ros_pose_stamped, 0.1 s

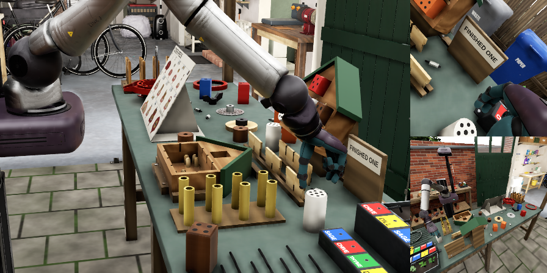R 654 -221 122, 0 0 -100, 96 28 0, 68, tips 15 5 124, 24 88 126, 7 88 125, -10 40 66, -21 39 59. Base. Camera 158 -1192 561, 23 92 -31, 97 -23 2
pose: {position: {x: 0.6535, y: -0.2213, z: 0.1222}, orientation: {x: -0.598, y: -0.802, z: -0.001, w: 0.003}}
gripper: {position: 0.0679}
thumb: {thumb_x: 0.0150, thumb_y: 0.0051, thumb_z: 0.1245}
index: {index_x: 0.0241, index_y: 0.0877, index_z: 0.1257}
middle: {middle_x: 0.0067, middle_y: 0.0883, middle_z: 0.1254}
ring: {ring_x: -0.0097, ring_y: 0.0401, ring_z: 0.0656}
little: {little_x: -0.0210, little_y: 0.0386, little_z: 0.0593}
base: {forward: 0.0000, left: 0.0000, turn_left: 0.000}

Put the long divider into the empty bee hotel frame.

pose: {position: {x: 0.6645, y: -0.1982, z: 0.1274}, orientation: {x: -0.584, y: -0.812, z: -0.009, w: 0.013}}
gripper: {position: 0.0468}
thumb: {thumb_x: 0.0150, thumb_y: 0.0161, thumb_z: 0.1245}
index: {index_x: 0.0241, index_y: 0.0767, index_z: 0.1257}
middle: {middle_x: 0.0067, middle_y: 0.0763, middle_z: 0.1254}
ring: {ring_x: -0.0097, ring_y: 0.0402, ring_z: 0.0655}
little: {little_x: -0.0207, little_y: 0.0386, little_z: 0.0593}
base: {forward: -0.0001, left: 0.0001, turn_left: 0.000}
